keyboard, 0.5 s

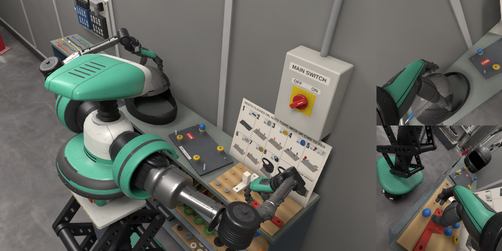R 255 1013 803, 1 100 1, -79 0 61, 35, tips 15 21 125, 24 72 125, 6 72 126, -10 40 66, -22 39 60. L -185 784 1400, -1 100 0, -86 -1 -51, 96, tips 15 12 123, 21 -106 124, 4 -106 125, -13 -107 122, -28 -104 102. Base. Camera 1095, 0 62 78, 100 0 0

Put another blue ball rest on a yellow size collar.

R> d2 f14 s4 q2
